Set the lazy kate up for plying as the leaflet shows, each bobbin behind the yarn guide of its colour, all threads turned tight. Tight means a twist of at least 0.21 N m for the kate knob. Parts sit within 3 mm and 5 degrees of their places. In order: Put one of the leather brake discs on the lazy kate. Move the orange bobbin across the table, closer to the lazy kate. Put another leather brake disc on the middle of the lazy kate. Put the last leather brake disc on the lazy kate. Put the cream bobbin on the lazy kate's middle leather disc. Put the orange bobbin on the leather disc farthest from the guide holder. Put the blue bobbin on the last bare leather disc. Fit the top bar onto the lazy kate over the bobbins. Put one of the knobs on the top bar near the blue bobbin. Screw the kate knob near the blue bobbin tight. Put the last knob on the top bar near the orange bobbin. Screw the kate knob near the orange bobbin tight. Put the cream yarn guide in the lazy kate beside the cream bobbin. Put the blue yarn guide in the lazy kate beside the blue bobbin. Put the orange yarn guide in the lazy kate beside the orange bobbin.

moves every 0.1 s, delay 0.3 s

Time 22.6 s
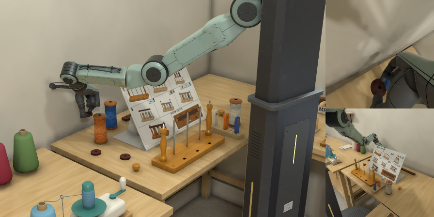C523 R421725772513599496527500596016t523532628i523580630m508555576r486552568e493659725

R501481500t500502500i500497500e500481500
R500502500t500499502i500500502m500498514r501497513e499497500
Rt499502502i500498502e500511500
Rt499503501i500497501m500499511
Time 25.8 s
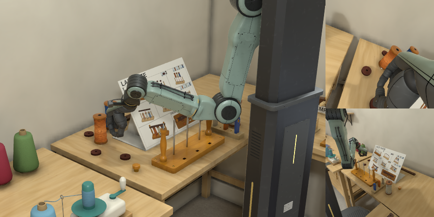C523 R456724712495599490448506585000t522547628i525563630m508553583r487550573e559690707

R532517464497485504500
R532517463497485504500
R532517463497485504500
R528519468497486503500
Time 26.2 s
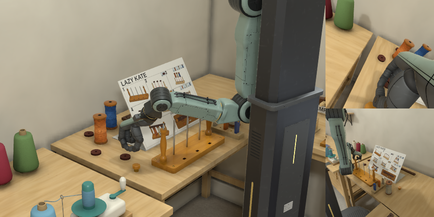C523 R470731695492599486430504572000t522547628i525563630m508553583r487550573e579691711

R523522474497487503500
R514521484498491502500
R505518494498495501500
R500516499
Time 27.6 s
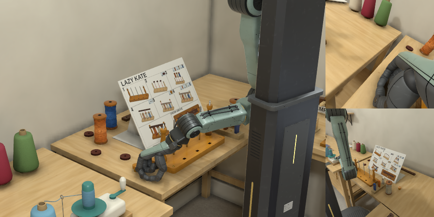C523 R486749675489597478411500546000t522547628i525563630m508553583r487550573e594687723

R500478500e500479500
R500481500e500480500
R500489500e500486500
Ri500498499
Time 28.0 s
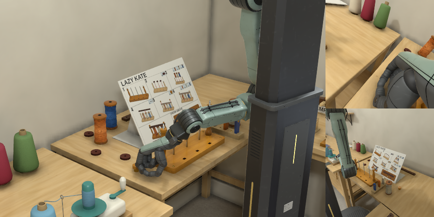C523 R486743675489597478411500546000t522547628i525563630m508553583r487550573e594682723

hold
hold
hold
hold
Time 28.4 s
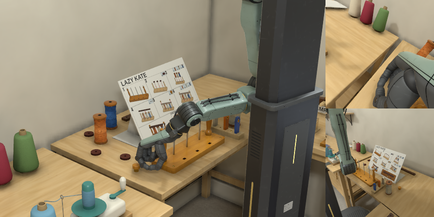C523 R486738675489597478411500546000t522547628i525563630m508553583r487550573e594676723

R491500501500506501500t500500499i500501500
R482500504500512501500t500491502i499510501m500500502r500499502
R474501507499518502500t500482502i497522501m500500506r500499505
R470502511499522503500t500478501i497520500m500500507r500499506
R472502516499524502500t500486500i498517500m500499504
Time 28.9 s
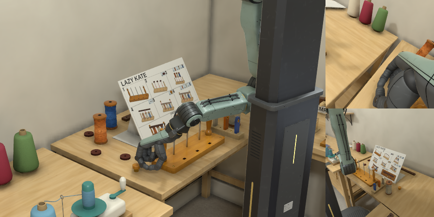C523 R485738675487597478413500549000t522547628i525563630m508553583r487550573e593676722

R475502520499525502500t500491500i499508499m500500502
R480502524500525503500t500497499
R484502527500524503500
R488502531499524503500i500501500
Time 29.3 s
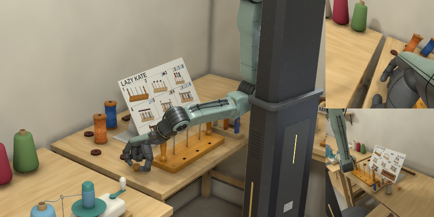C523 R473739680479596482433499574023t522526630i522585631m508552589r487548579e582679715

R491502536499525502500
R495503539500525502500
R496502540500524502500
R497502540499524502500
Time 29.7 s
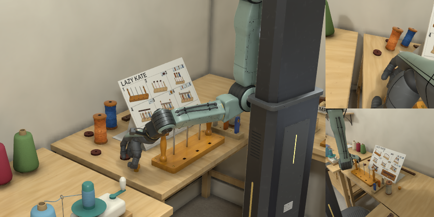C523 R465740692469595490464498593028t522523629i522589630m508552590r487548579e574679710

R498503538499523502500
R499508527500516502500
R499511514501509501500
R500508505
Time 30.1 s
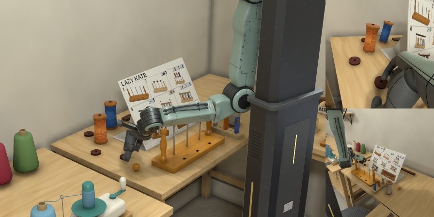C523 R462741710464593500501500600028t522523629i522590630m508552590r487548579e568679707

hold
hold
R501506500
R500512501
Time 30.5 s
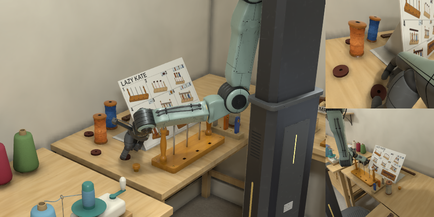C523 R462744719463593507517500599028t522523629i522590630m508552590r487548579e564679706

R500513500
R500511500
R501506500
R501502500
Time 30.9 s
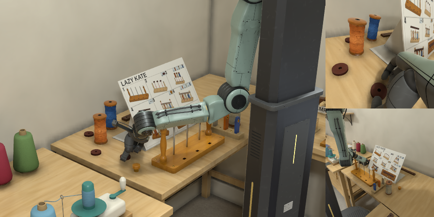C523 R462747719463593507517500599028t522523629i522590630m508552590r487548579e563679706

hold
hold
Rt500503500i500497500
Rt500504500i500496500
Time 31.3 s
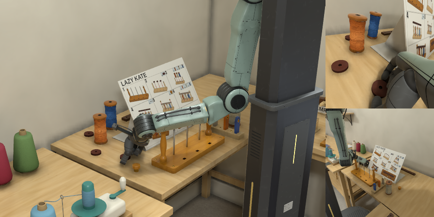C523 R462749719463593507517500599028t522523628i522589630m508552590r487548579e563679706

Rt500505500
Rt500504501i501496501
Rt500504501i501496501
Rt500499500i500500501
R500502501t500501499i500499499m500500499r500500499
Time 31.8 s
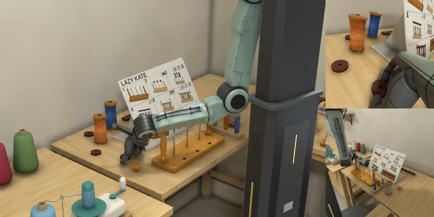C523 R462750718463593507517500599023t523527628i522586630m508552590r487548579e563679706

Rt500503498i500497498m500499496r500500496
Rt500504499
R500499500t500505499i500495499m500500496r500500496
R501497500m500500496r500500497
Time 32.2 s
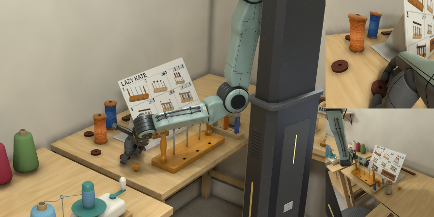C523 R462750719463593507517500599022t523527628i523584630m508552589r487548579e563679706

R500495500t500504500m500500496r500500497
R500488500t500502500i500498500m500500496r500500497
R501478500t500501500i500499500r500501498
R505467500500498500500t500502500i500499500m500501498
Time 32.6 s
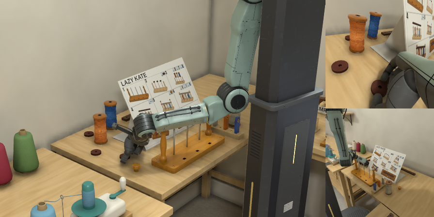C523 R462749719463593507517500599020t523529628i523583630m508552584r487548574e563679706

R510457500500497500500i500498500m500501500
R518453500500497500500t500503499m500501500
R526455499500497500500i500497499m500501499r499501499
R533459498500496500500t500503499i500496499m500501498r499501498
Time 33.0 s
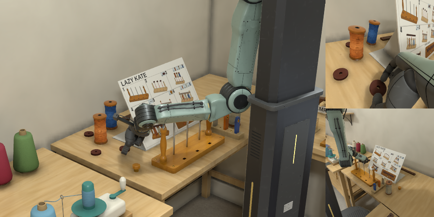C523 R463737718463593506515500599018t522530629i523582630m508552580r487549571e566679707

R539463497500496500500t501504499m500501497
R542466498500497500500i501495498m500500497r500501498
R542468498500497500500r500501498
R542468498500497499500t500506498i501494498
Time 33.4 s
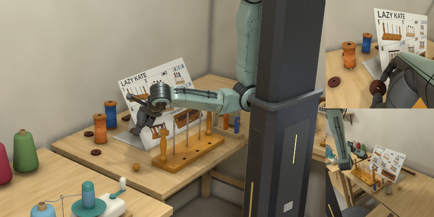C523 R476718718462593504510500600019t522530629i523582631m508554579r486550570e577679710

R543468498500497499500
R542476497500496500500
R540489497500496500500
R530504499500497499500
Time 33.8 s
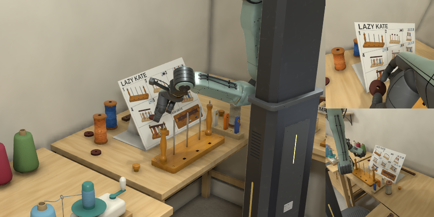C523 R494703717462593502505500600019t523530629i523582630m508553577r486551568e592677717

R514517500500498499500
R503518500t501505498i501495498m500501499
R499509499t500503499i500497499m500501500
Rm500500502r500500502
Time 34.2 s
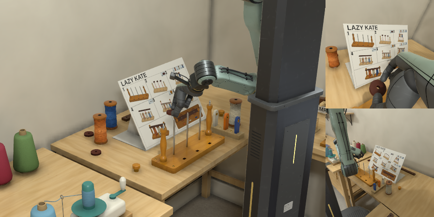C523 R509700716462593500500500600019t522530629i523582631m508553577r486551568e603672729

Rm500499504r500499503
R501500500m500499504r500499503
R502500500m500499503r500499502
R505498499
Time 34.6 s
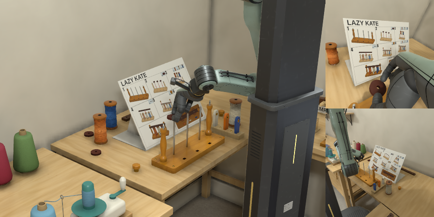C523 R509704715463593500500500600019t522530629i523582631m508554577r486551569e605671731

R506498499
hold
hold
hold
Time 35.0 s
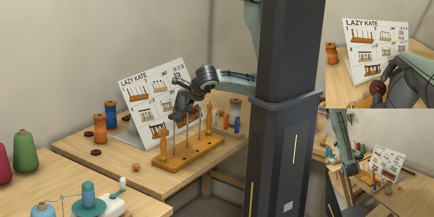C523 R511704715463593500500500600018t522530629i523582631m508553581r486550571e605671732

hold
R499505499
R500512499
R500516500
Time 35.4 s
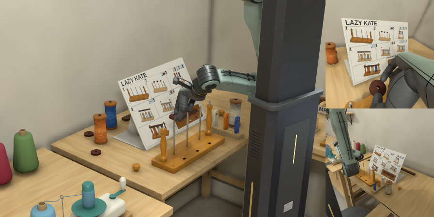C523 R511704715463593500500500600018t522530629i523582631m508553581r486550571e606671732

R500520500
R500529500
R500539500
R500544500t501503499m500500501r500500501
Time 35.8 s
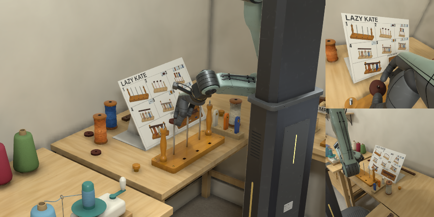C523 R511709715463593500500500600018t522530629i523582631m508553581r486550571e606670733

R500545500i501496499m500501500
R500542500t501504499m500500499r500500499
R500536500i501495498m500500497r500501498
R500526500t500505499m500500497r500501497
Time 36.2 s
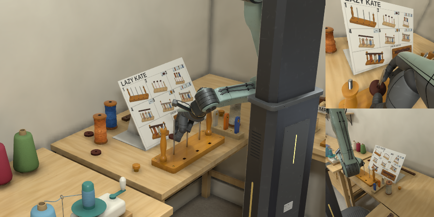C523 R511727715463593500500500600018t523530629i523582631m508553581r486550572e607670733

R500517500i501494498m500501497r500501497
R500508500i500495498m500501497
Rt501503499i500497499m500500499
Rm500499502r500499502
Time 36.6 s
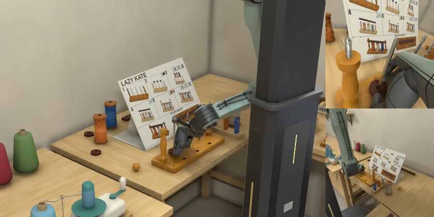C523 R511741715462593500500500600018t523530629i523582631m508553579r486551570e605671732

Rm500499503r500499503
R500500500t500502499i500498499r500499502
Rt500501500i500499500m500501499r500501499
Rt500499500i500501500m500501498r500501498
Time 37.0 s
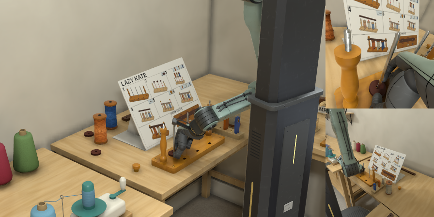C523 R511742715463593500500500600018t523530629i523582631m508553578r486551569e605671732

Rr500501498
Rt500498500i500502500m500500499
Rt499496500i499504500m500499504r500498504
Rt499494500i499507500m500500507r500499506
Rm500500507r500499506
